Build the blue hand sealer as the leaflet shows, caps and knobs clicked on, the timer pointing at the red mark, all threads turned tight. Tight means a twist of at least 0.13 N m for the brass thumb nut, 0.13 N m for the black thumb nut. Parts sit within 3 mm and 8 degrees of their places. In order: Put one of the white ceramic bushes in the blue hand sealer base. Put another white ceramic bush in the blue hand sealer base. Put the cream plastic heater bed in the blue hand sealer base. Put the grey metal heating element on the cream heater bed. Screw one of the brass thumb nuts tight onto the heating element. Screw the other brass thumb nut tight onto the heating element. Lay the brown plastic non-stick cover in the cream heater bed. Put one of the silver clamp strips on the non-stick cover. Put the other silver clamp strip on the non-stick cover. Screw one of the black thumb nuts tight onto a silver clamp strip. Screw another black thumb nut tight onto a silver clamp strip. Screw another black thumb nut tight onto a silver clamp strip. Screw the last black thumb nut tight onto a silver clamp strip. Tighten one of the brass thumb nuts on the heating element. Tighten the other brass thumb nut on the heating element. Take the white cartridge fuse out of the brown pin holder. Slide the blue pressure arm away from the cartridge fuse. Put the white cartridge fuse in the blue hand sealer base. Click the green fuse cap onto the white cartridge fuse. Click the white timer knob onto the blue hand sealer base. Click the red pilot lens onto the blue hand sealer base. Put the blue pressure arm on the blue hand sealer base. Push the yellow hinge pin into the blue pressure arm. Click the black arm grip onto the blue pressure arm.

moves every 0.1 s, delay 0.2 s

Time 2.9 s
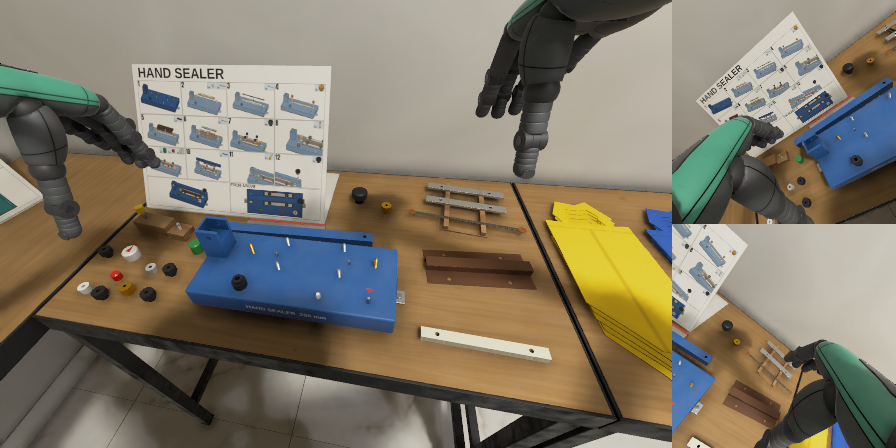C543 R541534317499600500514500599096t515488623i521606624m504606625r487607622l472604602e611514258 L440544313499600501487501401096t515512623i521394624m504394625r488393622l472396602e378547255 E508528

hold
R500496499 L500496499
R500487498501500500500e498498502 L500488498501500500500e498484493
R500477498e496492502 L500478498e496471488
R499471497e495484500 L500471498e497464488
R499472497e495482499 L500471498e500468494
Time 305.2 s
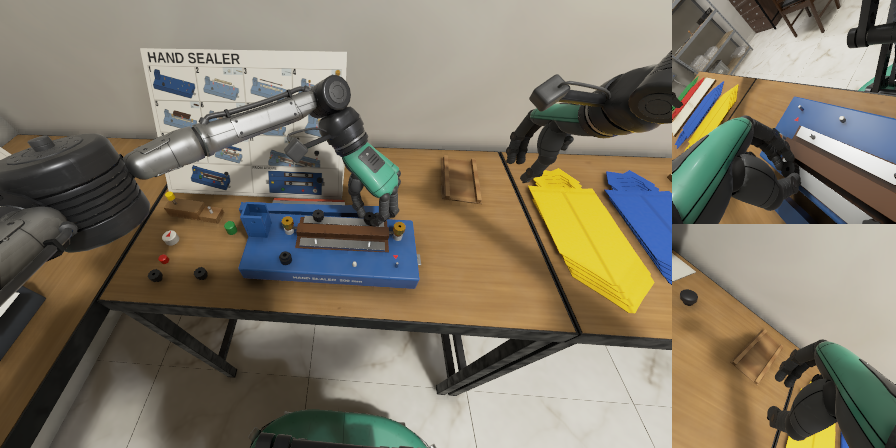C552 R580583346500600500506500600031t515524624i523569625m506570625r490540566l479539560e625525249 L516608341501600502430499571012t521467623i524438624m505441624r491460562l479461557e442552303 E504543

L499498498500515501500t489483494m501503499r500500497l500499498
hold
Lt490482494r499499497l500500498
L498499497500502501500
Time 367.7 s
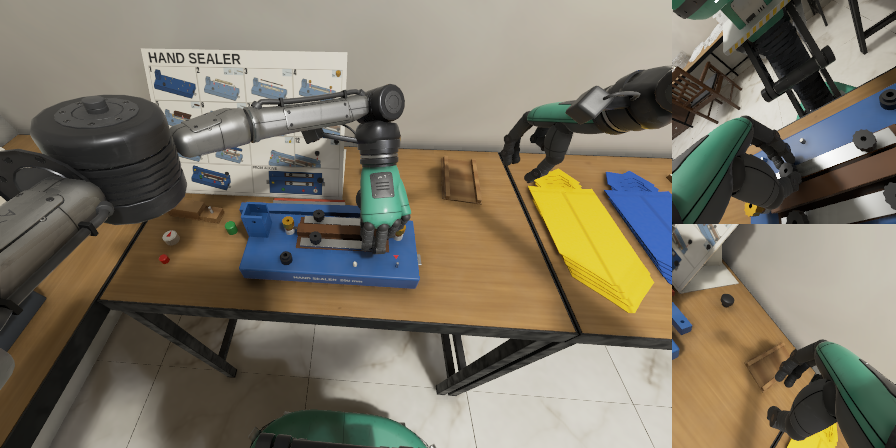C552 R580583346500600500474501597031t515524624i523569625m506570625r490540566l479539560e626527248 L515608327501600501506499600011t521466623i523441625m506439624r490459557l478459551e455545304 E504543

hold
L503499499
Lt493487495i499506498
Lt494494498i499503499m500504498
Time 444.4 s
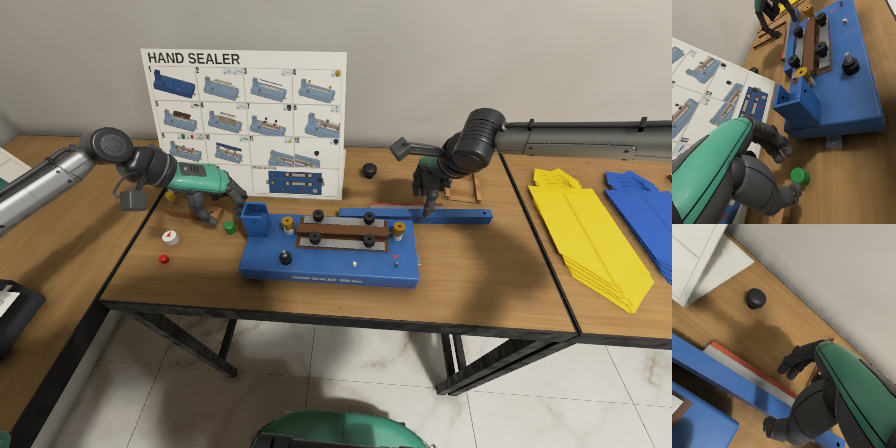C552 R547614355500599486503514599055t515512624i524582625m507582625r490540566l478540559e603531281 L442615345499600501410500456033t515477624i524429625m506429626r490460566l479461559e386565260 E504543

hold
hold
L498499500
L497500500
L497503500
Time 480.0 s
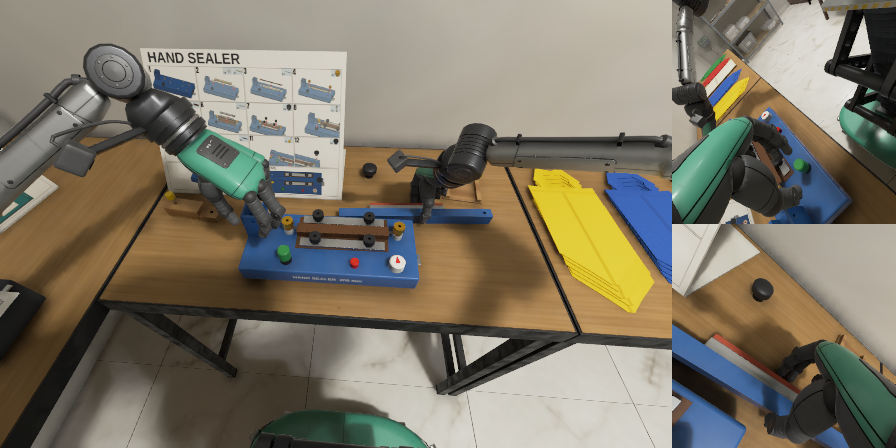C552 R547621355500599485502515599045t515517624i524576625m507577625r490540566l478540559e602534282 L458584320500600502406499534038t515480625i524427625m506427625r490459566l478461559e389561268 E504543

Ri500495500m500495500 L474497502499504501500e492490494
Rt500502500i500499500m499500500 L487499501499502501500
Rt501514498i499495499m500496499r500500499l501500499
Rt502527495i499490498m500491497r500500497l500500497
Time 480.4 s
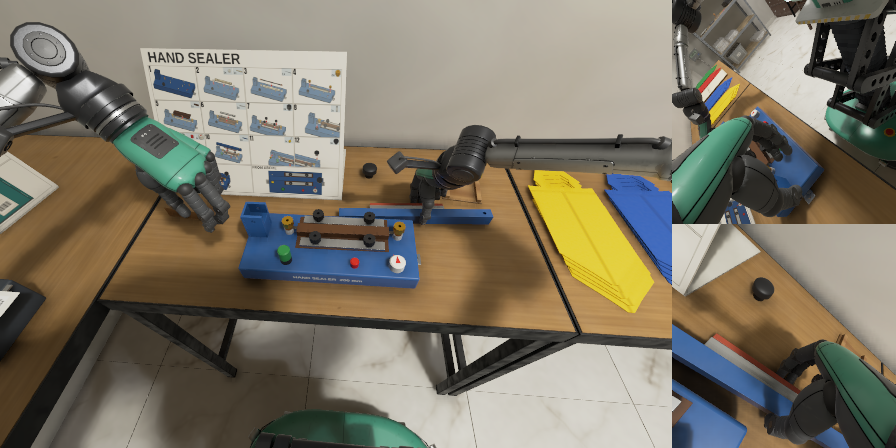C552 R547621355500599485502515599042t515515625i524572626m506572625r490540566l478540559e602534282 L446583320500600501409500540038t515480625i524427625m506427625r490459566l478461559e385557264 E504543

Rt503533491i498486496m500486495l501500497
R500498500t503530492i498485496m499486495r500500497
R500497500t503532491i498482496m499483495r500500497l501501498
R500494500t503531491l500500498
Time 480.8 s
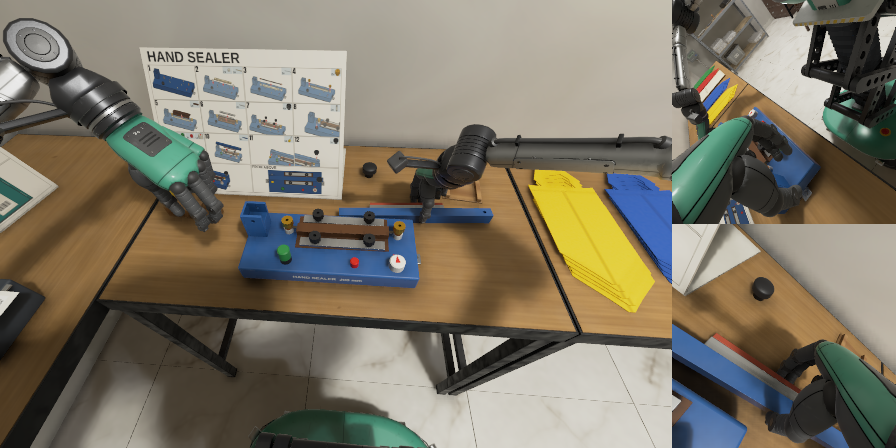C552 R547621355500599485502515599038t515519624i523572625m507572625r490540563l479540557e602534282 L446583320500600501409499540038t515480625i524427625m506427625r490459566l478461559e385557264 E504543

R500492500r500500497l500500498
R500489500i499483495m499484494r500500497l500500498
R500488499
R499488499t503532490r500501498l500501498
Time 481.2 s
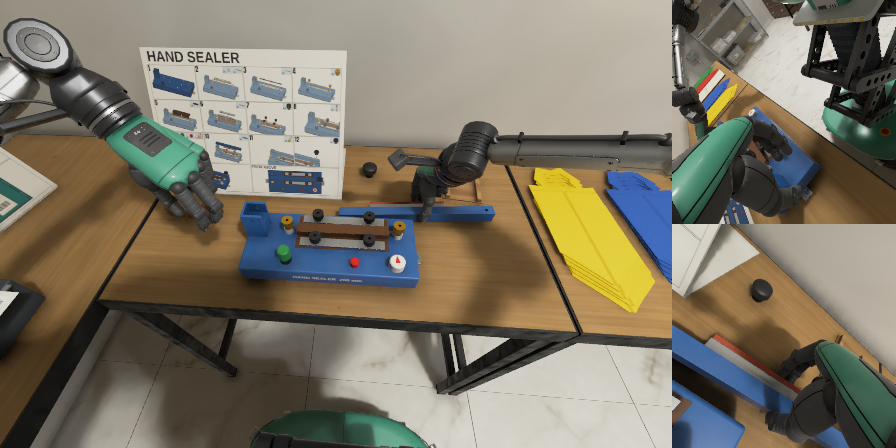C552 R547618355500599485502515599038t515519624i524572626m506572625r490540559l479540554e602533281 L446583320500600501409499540038t515480625i524427625m506427625r490459566l478461559e385557264 E504543

R500490500
R500493500
Rr499501499l500501499
hold
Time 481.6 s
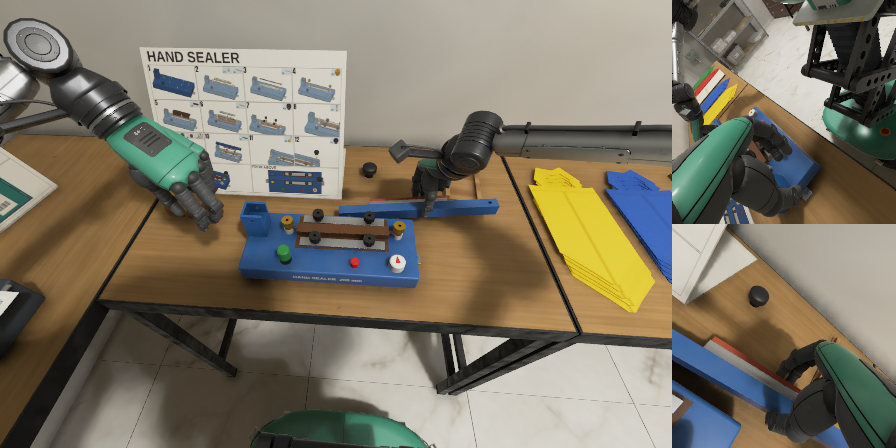C552 R547615355500599485502515599038t515518624i524571626m506572625r490541558l478541552e603532281 L446583320500600501409499540038t515480625i524427625m506427625r490459566l478461559e385557264 E504543

hold
Rr500501499e497491502
Re493481504
Re489476506
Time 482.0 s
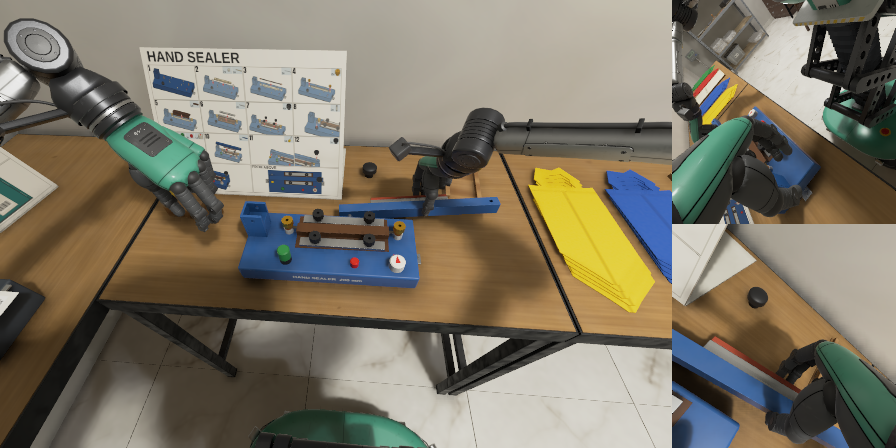C552 R547615354500599485502515599038t515518624i524571626m506572625r490542557l478542551e603531281 L446583320500600501409499540038t515480625i524427625m506427625r490459566l478461559e385557264 E504543

Re486472506
R500499499e484472506
Re482473506
Re480474506
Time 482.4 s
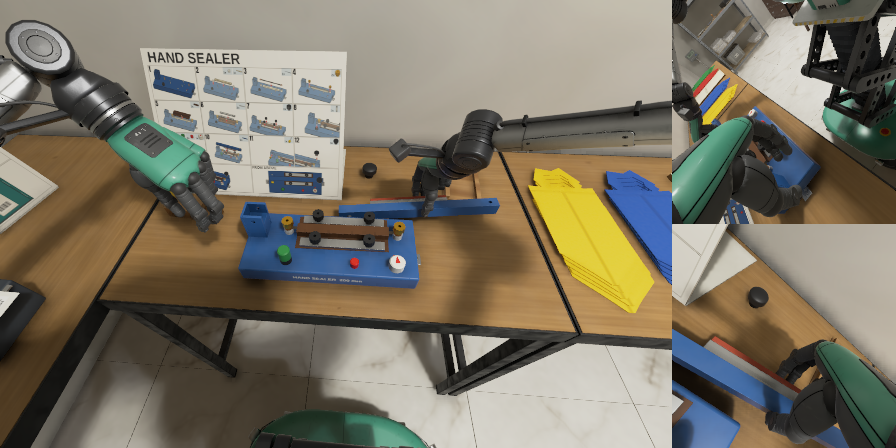C552 R547615355500599486502514599038t515519624i524571626m506572625r490542556l478542551e597520284 L446583320500600501409499540038t515480625i524427625m506427625r490459566l478461559e385557264 E504543

R500494500e481475503 L503499500501500501500
R500488500e488480500 L507499499503501503500
R497477502499499500500e495485497 L516500497505501505500
R493462506498497501500e501485493 L527499495509502509500
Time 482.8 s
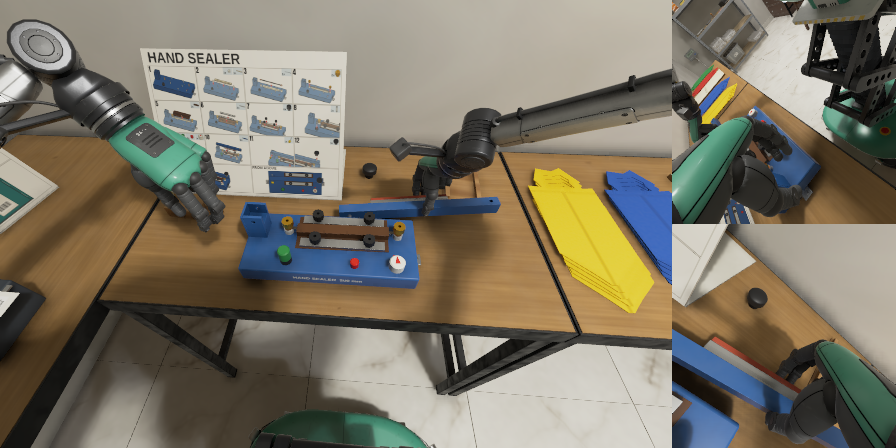C552 R547613355500599485502515599038t515519624i524571626m506572625r490542556l478542551e591511285 L447583320498600503409497541038t515480625i524427625m506427625r490459566l478461559e385557265 E504543

R486454511497495500500e499488495 L535501492511502512500
R480451516496492500500e493493501 L539500490512502513500
R473454517494489500500e487498506 L541502488512502513500
R469455516493486500500 L542502486513502513500
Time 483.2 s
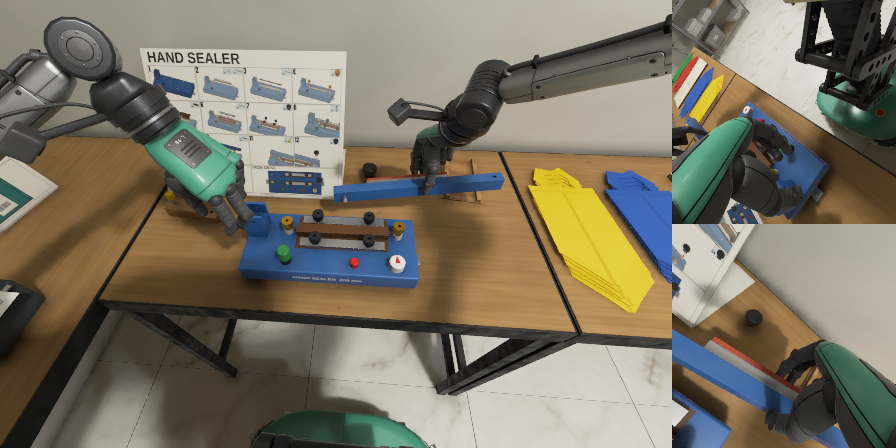C552 R542596359501598482495518598038t515518624i524571626m506572625r490542556l478542551e589506284 L460583318483597517412477541038t515480625i524427625m506427625r490459566l478461559e390559272 E504543

R468460510492484499500 L543503484513501514500
R469467502492483498500 L544503481513501514500e535495535
R471475495492483498500 L545501482512501514500e539481539
R473482488492483497500 L544500486511501515500e547473540
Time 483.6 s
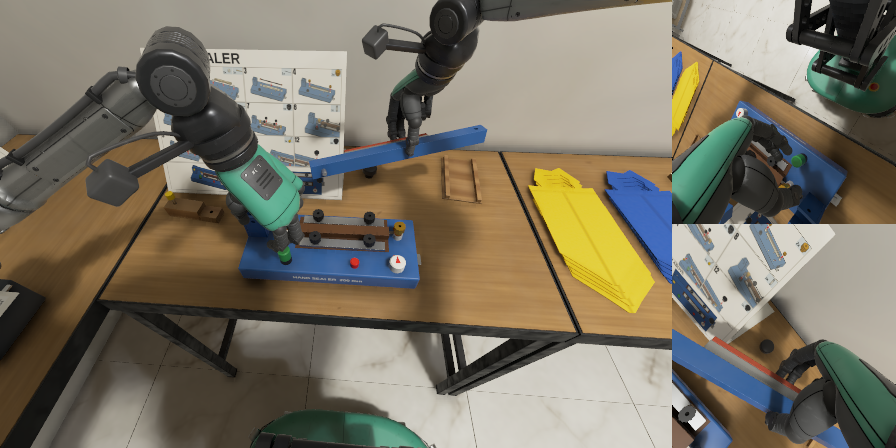C552 R529580363508596472475529592038t515519624i524571626m506572625r490542556l478542551e581507287 L477584313464587534420453536038t515480625i524427625m506427625r490459566l478461559e403560285 E504543

R475489483492483497500 L544497493509501516500e556469538
R477495479492482496500 L543493501508501516500e561464532
R479498476492483496500 L542488511506501517500e563455525
R479499475492483496500 L541484520504502518500e564448516
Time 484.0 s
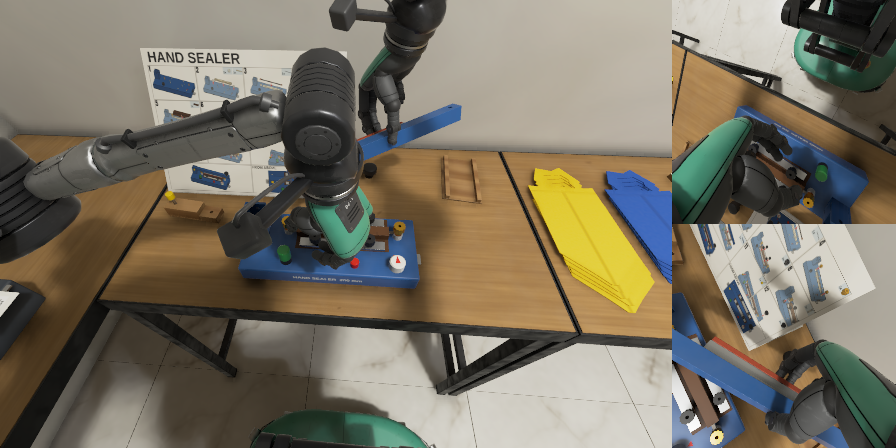C552 R518575355522590464453543577038t515519624i524572626m506572625r490542556l478542551e574507290 L497582311444569547436429528038t515480625i524427625m506426625r490459566l478461559e426548301 E504543

R478499474492483497500 L537482525502502517500e561448507
R478499474492483497500 L533482526501501515500e556455499
R479502474492483496500 L522487522500501511500e540468495
R480504476492484496500 L508494515500501506500
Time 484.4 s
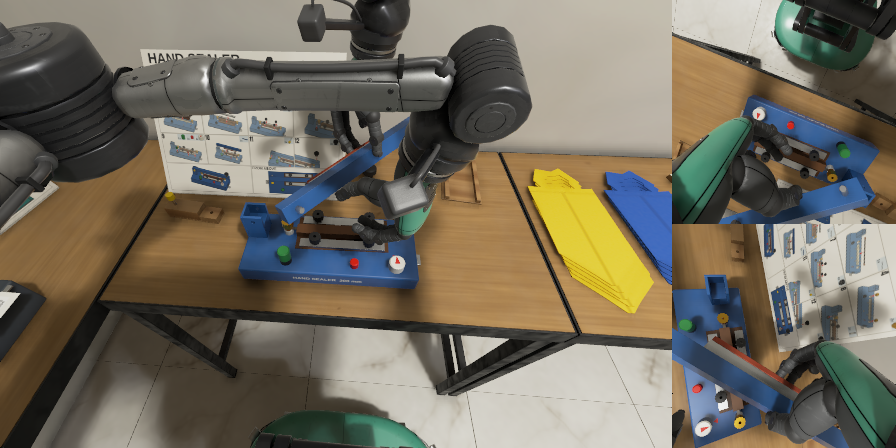C552 R510575345534585461440552561038t515519624i524572626m506572625r490542556l478542551e568508292 L510575320431553549454415527038t515480625i524427625m506426625r490459566l478461559e451527305 E504543

R484507481494488497500 L498500507
R491512490e491504503
R498512497e495500501
R501506500499500500500e497500500
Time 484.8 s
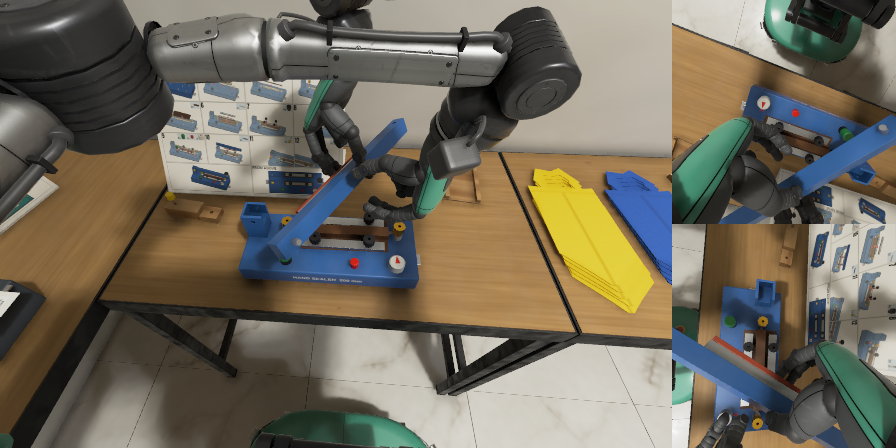C552 R505580338545580461434559546038t515519624i524572626m506572625r490542556l478542551e563510293 L512574324428550549459413528038t515480625i524427625m506427625r490459566l478461559e456524304 E504543

Re497500500
Rt501532490r500501499
hold
hold
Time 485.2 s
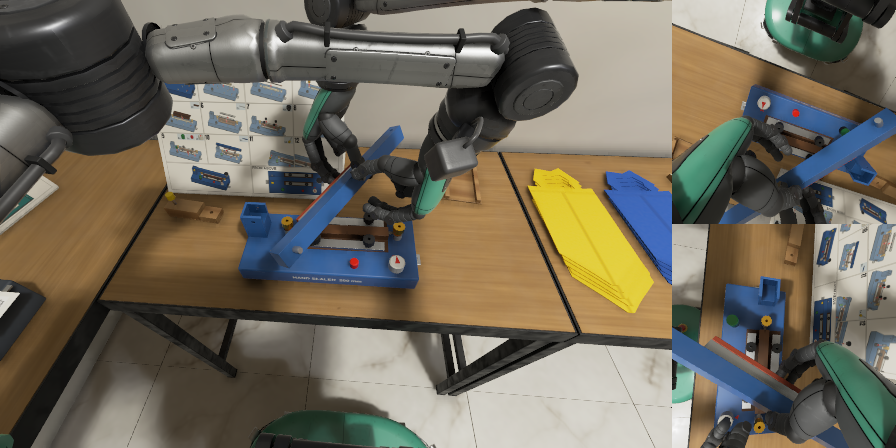C552 R505580338545580461433559545038t515519624i524572626m506572625r490542556l478542551e561509293 L511573324429550549459413528038t515480625i524427625m506426625r490459566l478461559e455524304 E504543

hold
hold
R500499499 L500500499
hold
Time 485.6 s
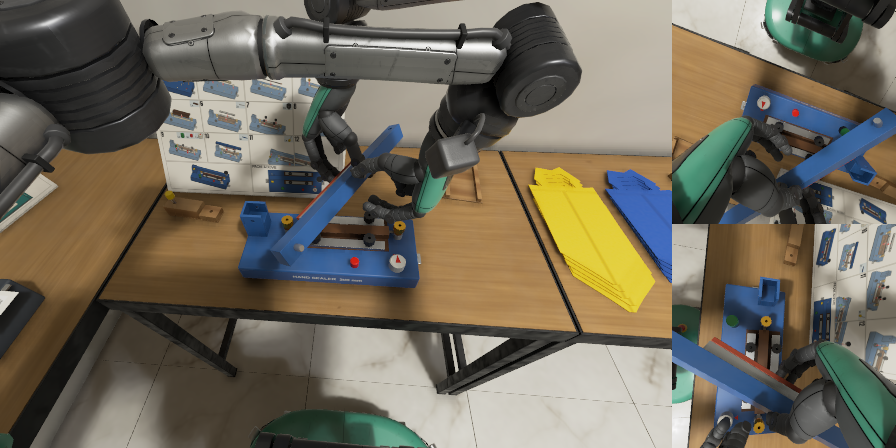C552 R505580338545580461433559545038t514519624i524572626m506572625r490543556l478542551e561509293 L511573324429550549459413528038t515480625i524427625m506427625r490459566l478461559e455524304 E504543

hold
Rt503532491m500484494
hold
L500500500
L497502502500499500500e498498500
L494504505e496493499
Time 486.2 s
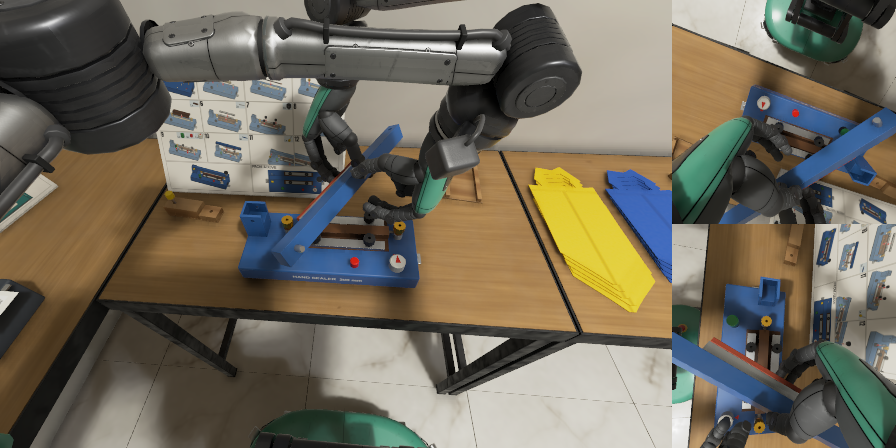C552 R505580338545580461433559545038t514519624i524572626m507572625r490543556l478542551e561509293 L511573324429550549459413528038t515480625i524427625m506427625r490459566l478461559e455524304 E504543

L492506508500498500500e495492499
L491506508e494495500
L490507507499499500500
L491506506t500496500i500503500m500503500
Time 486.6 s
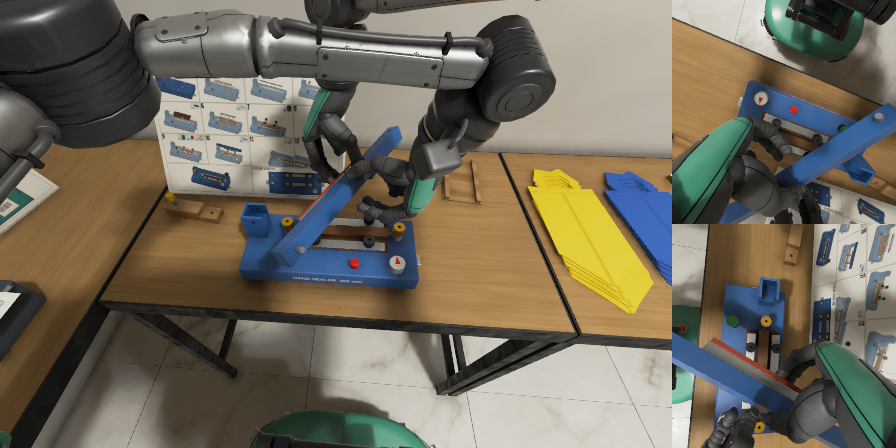C552 R505580338545580461433559545038t514519624i524571626m507572625r490543556l478542551e561509293 L509576327427550548458413527038t515480625i524427625m506427625r490459566l478461559e454522304 E504543

L492505505t500493500i500505500m500505500
L494504503m500505500
L496501502t500494500i500505500m500505500
Rt504532491 Lt500495500i500505500m500505500
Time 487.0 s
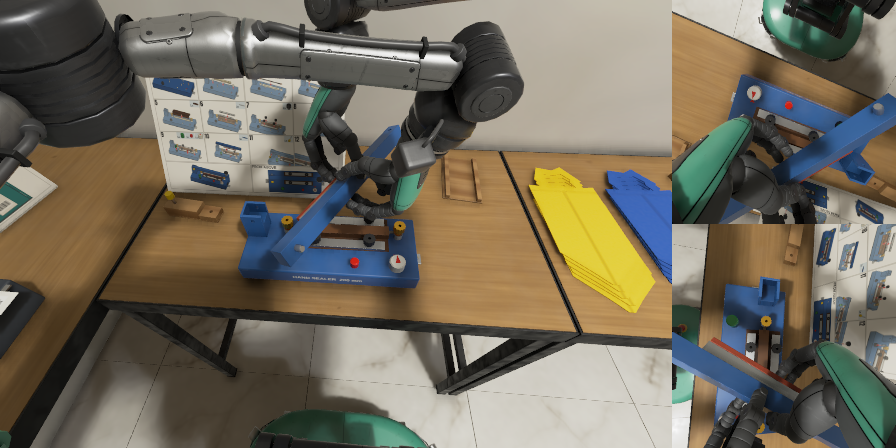C552 R505580338545580461433559545038t514519624i524571626m507572625r490543556l478542551e562509293 L505578329427550547458413527028t515474625i524431625m506431625r490459566l478461559e451523304 E504543

Lt500495500i500505500m500505500
Lt500494498i499502499m500503499r500500499
Lt502482493i499507497m500508496r500500497l501499498
Lt503471489i498513496m499513494
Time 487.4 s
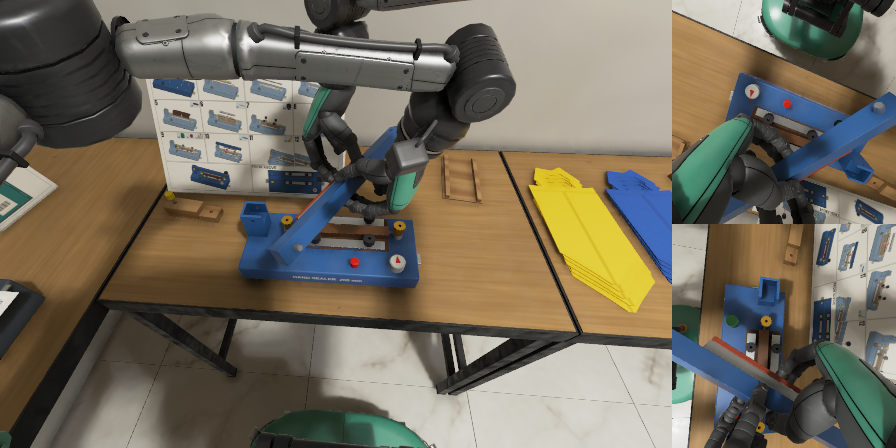C552 R505580338545580461433559545038t515519624i524572626m507572625r490543556l478542551e561509293 L505578329427550547458413527023t515472625i524434626m506434626r490459566l478461559e450523304 E504543

Lt503470488i498515496m499514494r500500497l501499497
Li498515495m499515493r500500497
Li498516495m500515494r500500497l500500498
Lr500500497l500500498
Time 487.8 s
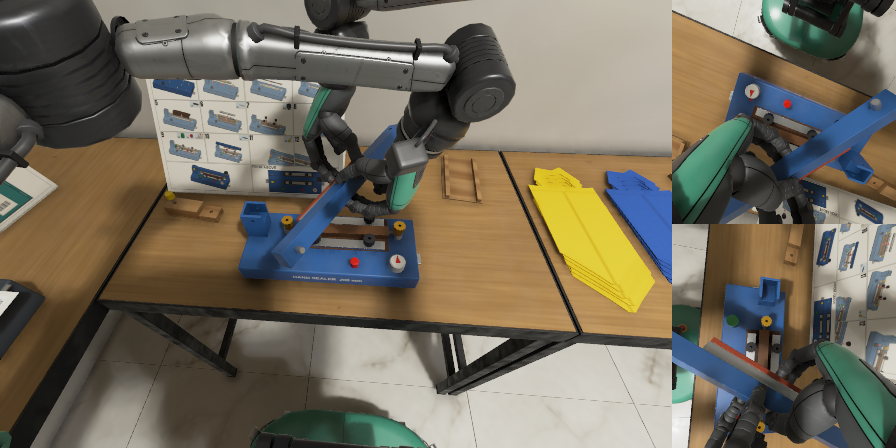C552 R505580338545580461433559545038t515518624i524571625m507572625r490543556l478542551e561509293 L505578329427550547458413527020t515469624i524434625m506434625r490459562l479460556e450523304 E504543

Li498515495r500500497l500500498
hold
R500499499t503525494i498487497m499488496 Lr500499497l500499498
Rt501509499i499496499m500496499
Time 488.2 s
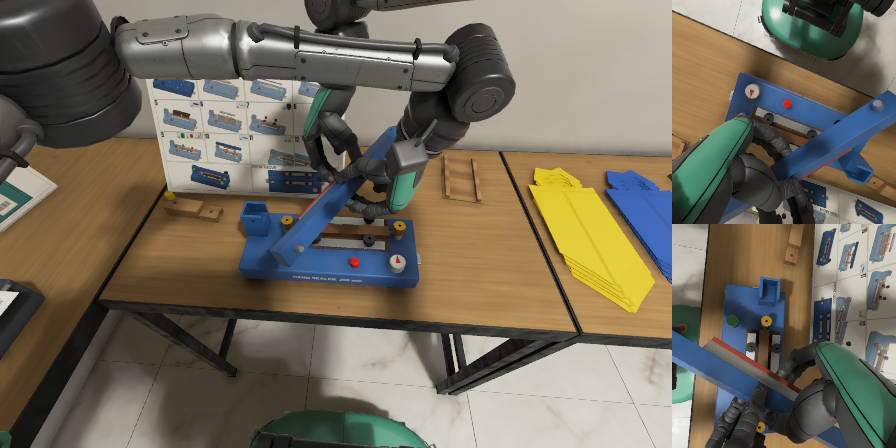C552 R505580338545580461433559545038t515518624i524572626m506572625r490543556l478542551e561509293 L505578329427550547458413527020t515469624i524435625m507434625r490459558l479459553e450523304 E504543

Rt500499500i500501500m500501500
Rt500499500 Lr499499499l500499499
Rt500499500i500501500m500502500
Rt500498500i500502500m500502500
R500499500t500495500i500506500m500505500r500499501l500499501
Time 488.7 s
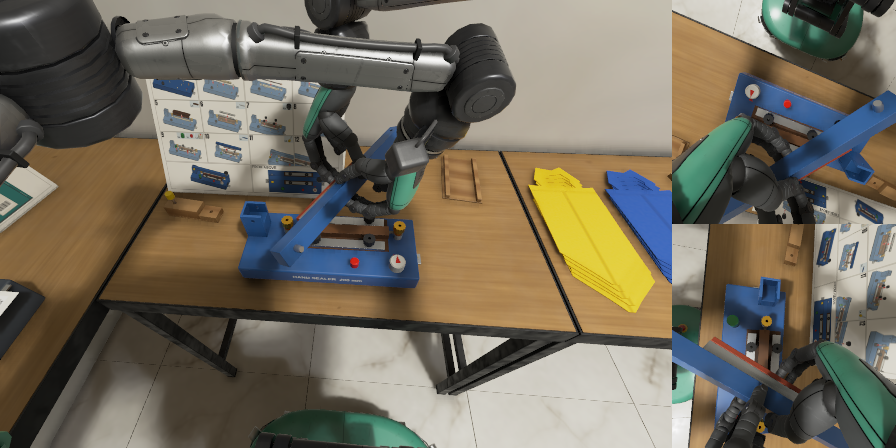C552 R505580338545580461433559545043t515516625i524574626m507574625r490543556l478542551e562509293 L505578329427550547458413527020t515469624i524434625m507434625r490458557l478458552e450523304 E504543

R498496502t500494500i500509500m500508500r500499502l500500503
R495492503t500496500i500506500m500506500r500498506l500499504 L500499499
R493487505t501499500r500499504
R492484507l501498505 L499499499t503478492i498511496m499512495r500499499
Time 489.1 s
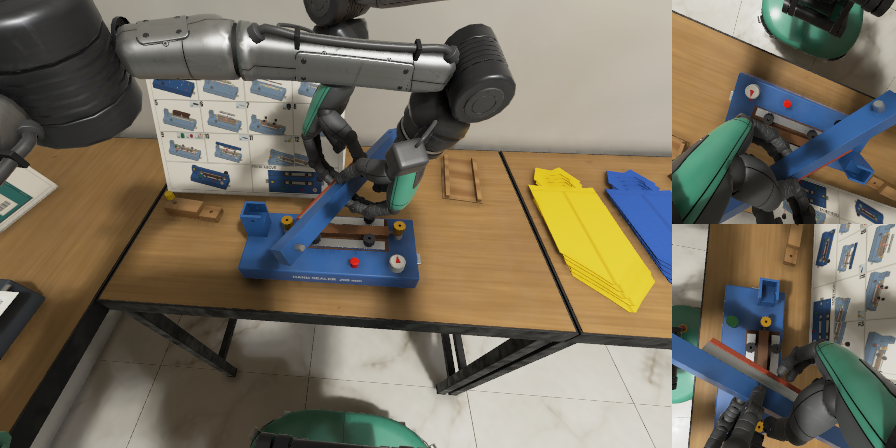C552 R504578338545580460433559545056t514511625i524582626m507582625r490541559l478541554e560509293 L505578329427550547458413527020t515469624i524434625m507434625r490458556l478458551e450523304 E504543

R492485507t500501500r500498503l501498503 L494500499500498498500t501492498i499504499m499504499r500499500
R494488505t500504500i500497500m500497500r500499505l501499504 L486501499501496496500t500501500i500499500m500499500r500501500
R498487504501500500500t500505500i499498500m500498500r500500504l500500502 L473502500501492492500i500499500m500499500r500501500
R504484505502501501500t501514498i499493499m500493498r500501500l500500499 L461502500501489489500t500502500i500499500m500499500
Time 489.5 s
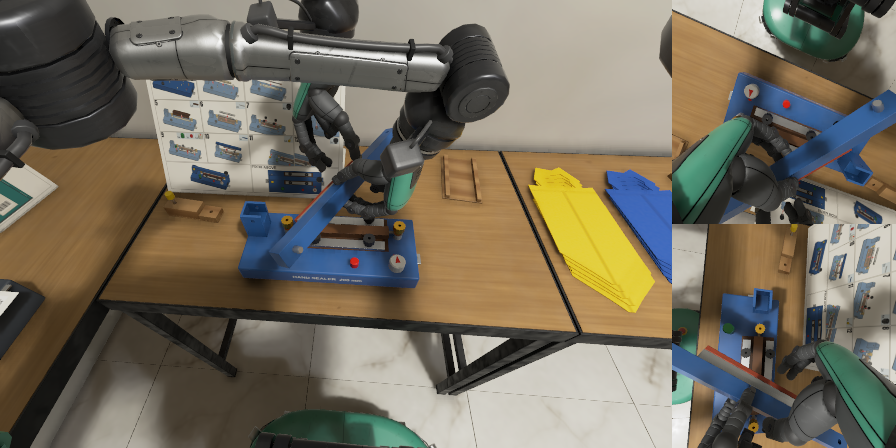C552 R501572341545580460433559545054t515512625i524581626m507581625r490539564l479539558e556509293 L502579329428552546455414526023t515470624i524433625m507432626r490458556l478458551e446523304 E504543

R518485514506504505500t500501500i500499500m500499500r500501501l501500500 L453503500501487487500t500501500i500499500m500500499e438502490
R533490523510507509500t500510498i500493499m500493499r500500499l501500499 L451504500501486486500t500503500i501500500m500500499r500501502l501502502
R543494530512509511500t499495501i500501500m500501501r500500502l500500501 L451504501501485486500i500501500r500501506l500501503
R546498532513509512500r500500501e545499491 L451505501501485487500i500501500m500501500r500500505l500502505
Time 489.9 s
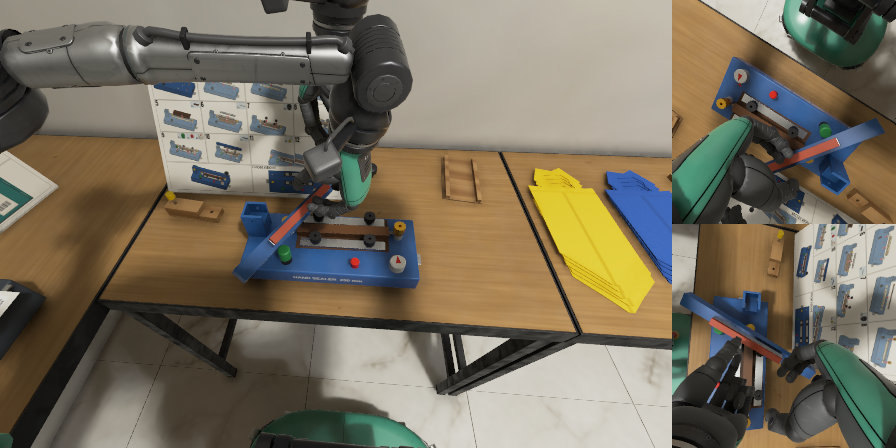C552 R508568347537586465432551553041t515520624i524576625m507577625r490540565l479539559e564507292 L484581329431564535437424515026t515472624i524431625m507431625r490459557l478459552e423525301 E504543

R546499533513509512500e543502489 L449504502501485487500r500500503l500501504
R546500531514509512500e543505487 L448504503502485487500r500500502l500500503
R548507525514509511500e545509484 L447503504502485487500r500500502l501500502
R551515518514509511500e546512482 L448503504502485487500r500500502
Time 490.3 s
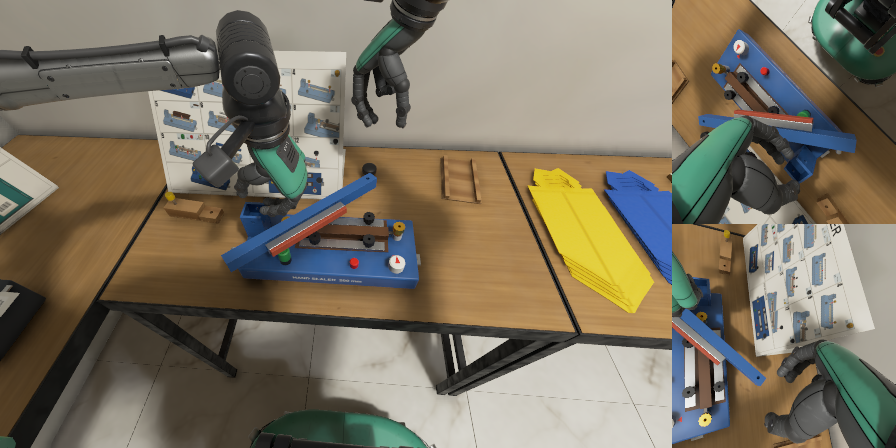C552 R528568362516597481434525571047t515516625i523578625m507578625r490540566l478539559e582507287 L461583329440577521420440496027t515474624i524432625m507432625r490459563l478460557e398529287 E504543

R550525507512508509500e547516477 L448503505502485487500r500500502l501500501
R546533499511507508500e543516475 L448504506502485487500r500500502l500500501
R534541495508505505500 L449506509503485487500
R522543495505503503500 L452508514504485487500l500501501
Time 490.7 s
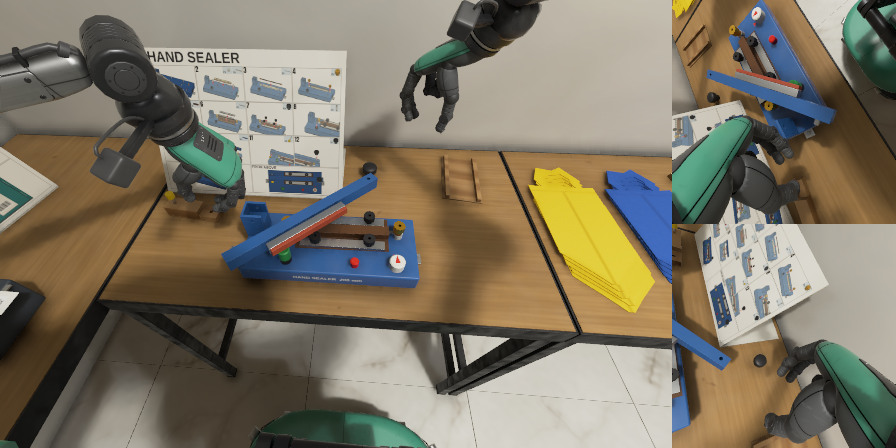C552 R545577366503600495440506580047t515516625i523578625m507578625r490540566l478539559e601513279 L442585331451586513414454479027t515474624i524432625m507432625r490459565l479460559e382532267 E504543

R510537497 L455514519504486487500
R503524500501501501500 L459517526505486486500
R500511501 L463522532506487486500
L467525535507488486500
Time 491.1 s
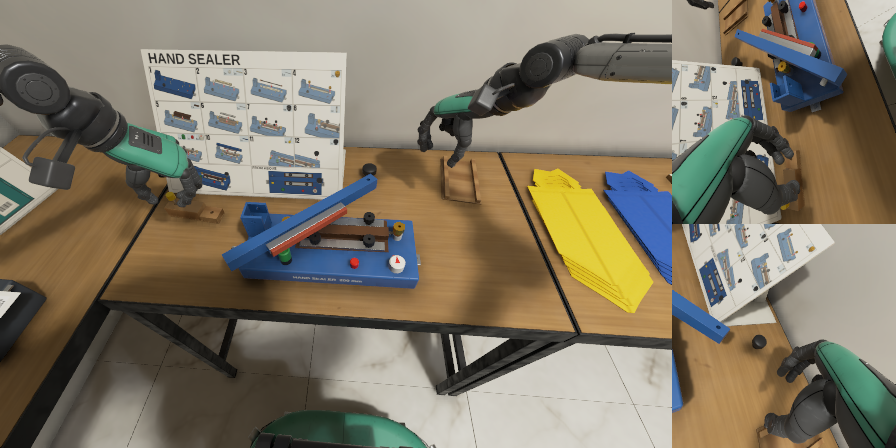C552 R551592365500600500442500582047t515516625i523578625m507578625r490540566l478539559e606520276 L423591338466594510413473459027t515474624i524432625m507432625r490459565l478461560e376535254 E504543

L472526537507489486500
L477526536507491488500
L485521526505494492500
L493515514503496495500
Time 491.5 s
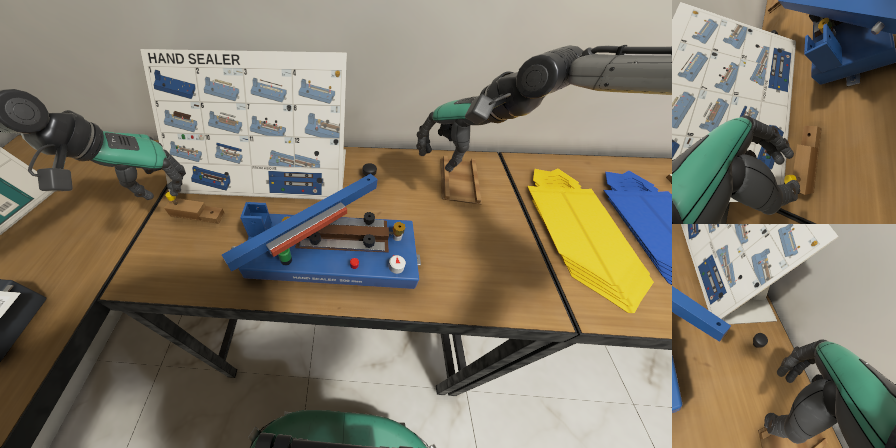C552 R551593365500600500443500582047t515516625i523578625m507578625r490540566l478539559e606520277 L411602353483597514418494444027t515474624i524432625m507432625r490459565l478461560e377537256 E504543

L498507506
hold
hold
hold
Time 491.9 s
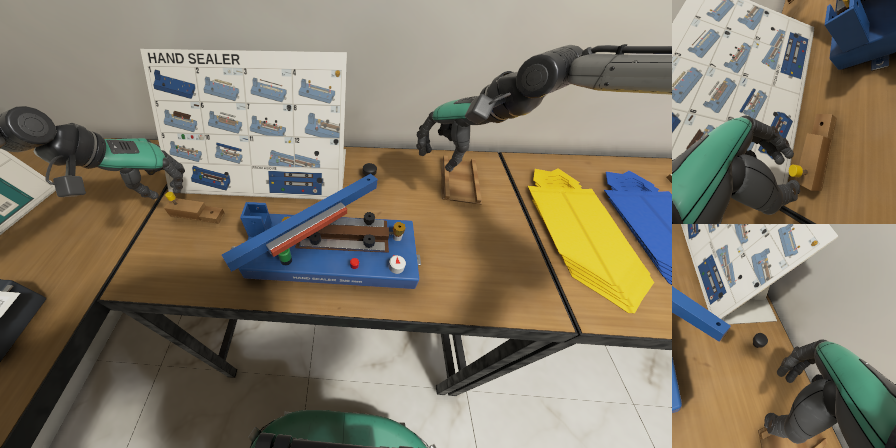C552 R551593365500600500443500582047t515516625i523578625m507578625r490540566l478539559e606520277 L409606357487598516419499441027t515474624i524432625m507432625r490459565l478461560e378538258 E504543

hold
hold
R499500500 L501499500
hold
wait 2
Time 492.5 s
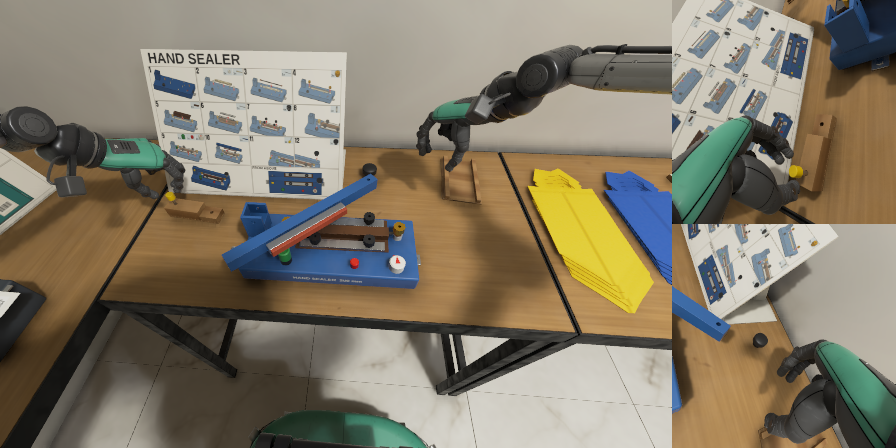C552 R551593365500600500443500582047t515516625i523578625m507578625r490540566l478539559e606520277 L410606357487598516419499441027t515474624i524432625m507432625r490459565l478461560e378538258 E504543

L500492500t500506500i500494500m499494500
L502483500500501500500t500512500i500488500m499489500
L507469498500504500500t500514500i500487500m500487500
L513461495499508500500
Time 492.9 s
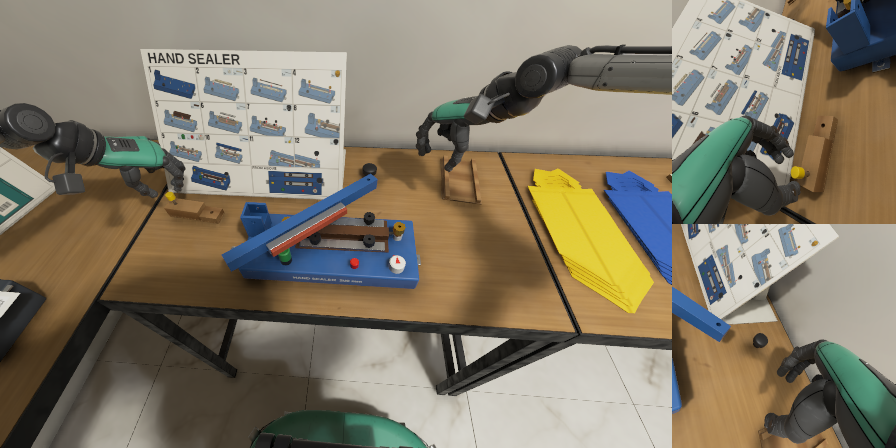C552 R551593365500600500443500582047t515516625i523578625m507578625r490540566l478539559e606520277 L410603357487598517419499441038t515479624i524426625m506426625r490459565l478461560e378538257 E504543

L522465492498513499500
L529476489497518499500m500499500e503495509
L533486488497520499500e504495511
L533491489497520499500
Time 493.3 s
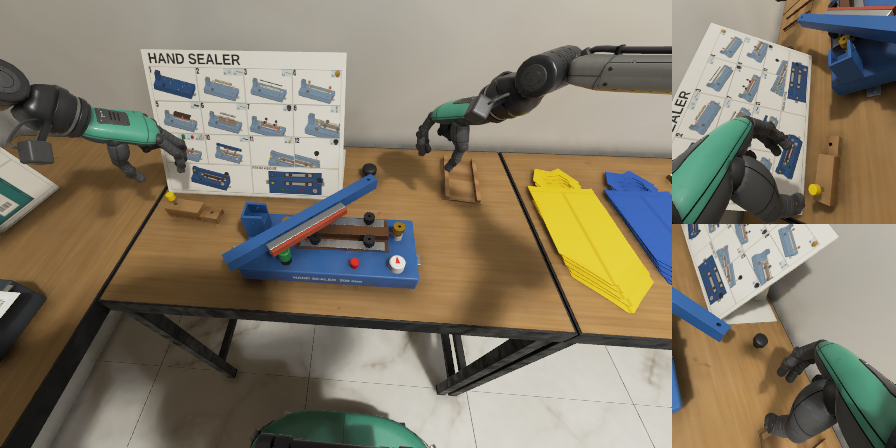C552 R551593365500600500443500582047t515516625i523578625m507578625r490540566l478539559e606520277 L418590354490598516410499456056t515489624i524418625m507418625r490459565l478461560e378536258 E504543

L532493489497519499500
L532493489497519499500
L533494489497520500500
L533495489497520500500
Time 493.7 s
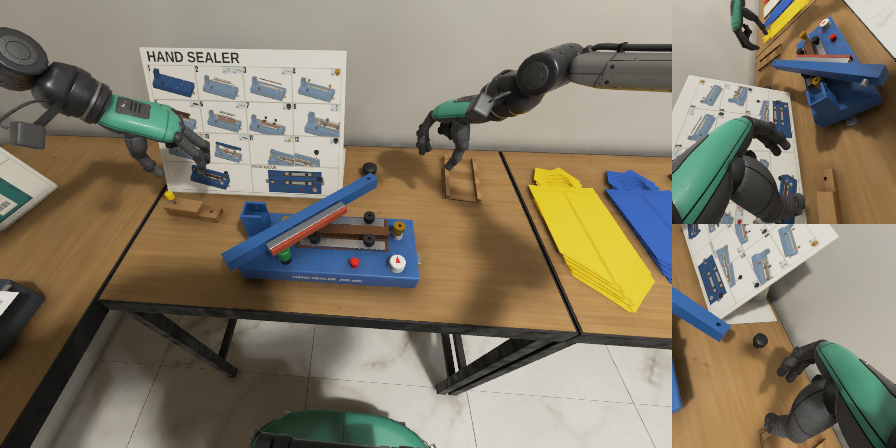C552 R551593365500600500442500582047t515516625i523578625m507578625r490540566l478539559e606520276 L432586349496599515401498483056t514489624i524418625m506418625r490459565l478461560e380535264 E504543

L533495489497519500500
L532496489497519500500
L532496489497520500500e515497522
L533497488496520500500
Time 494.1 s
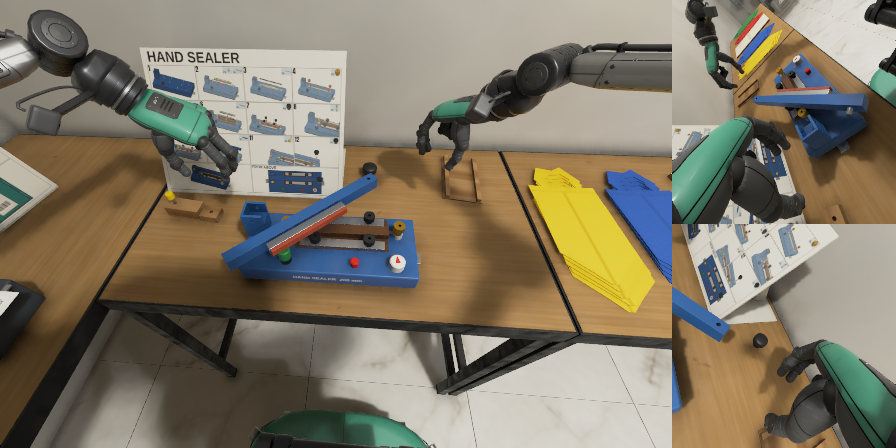C552 R551593365500600500443500582047t515516625i523578625m507578625r490540566l478539559e606520276 L448584344499599511401498515056t515489624i524418625m506418625r490459565l478461560e385535272 E504543

L533497488497519500500
L533498489497519501500
L533498489497519501500
L533498489497520501500
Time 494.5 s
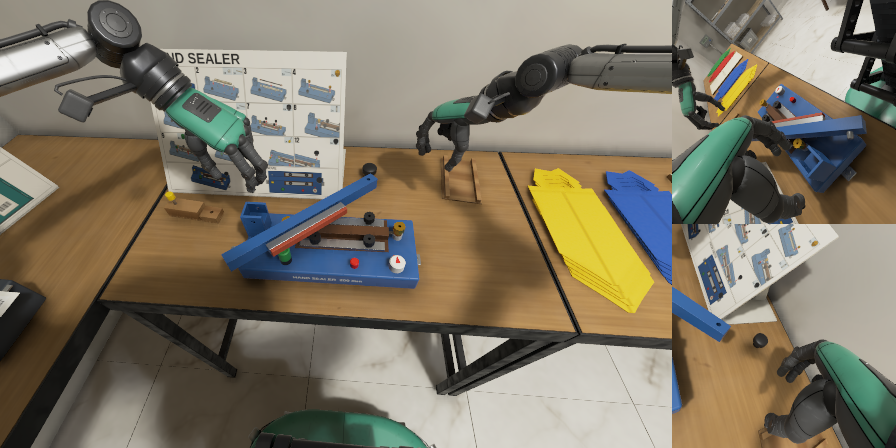C552 R551593365500600500443500582047t515516625i523578625m507578625r490540566l478539559e606520277 L460583340501600507408498539056t515489624i524418625m506418625r490459565l478461560e392535282 E504543

L533499489497520501500e526498523
L533500489498519501500e528497523
Re497497500 L533500489498519502500e529498521
L532503489498519502500e530501519
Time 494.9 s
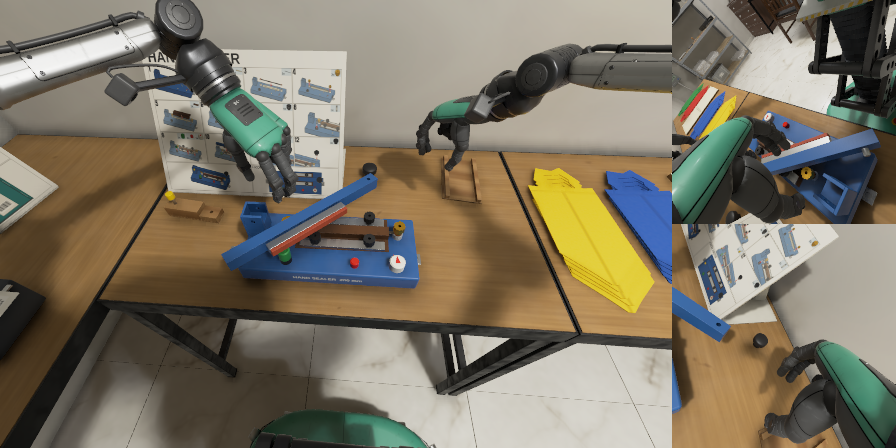C552 R551593365500600500442500582047t515516625i523578625m507578625r490540566l478539559e606520277 L474583336500600503422499563056t515489624i524418625m506418625r490459565l478461560e403534291 E504543

L525517491498515501500e526507515
L516532494498509500500e518513509
L507531497499504500500
L502521499
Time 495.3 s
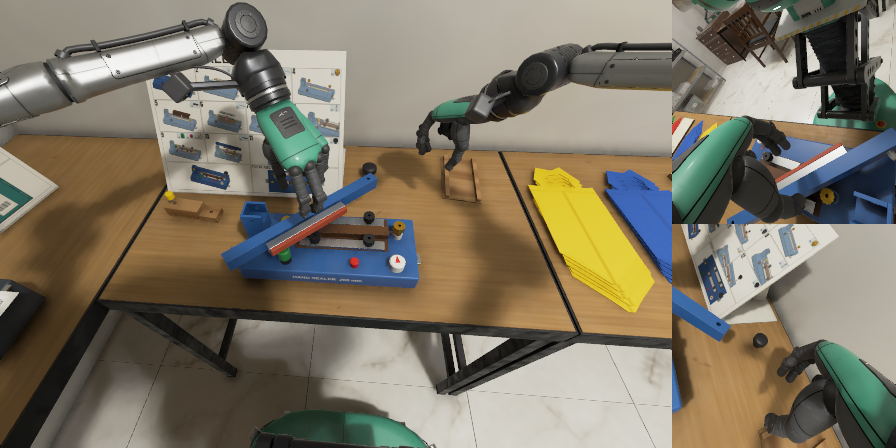C552 R551593365500600500443500582047t515516625i523578625m507578625r490540566l478539559e605519277 L485590332499600500438499578056t514489624i524418625m506418625r490459565l478461560e413537297 E504543

L500510499
L500503500
hold
hold
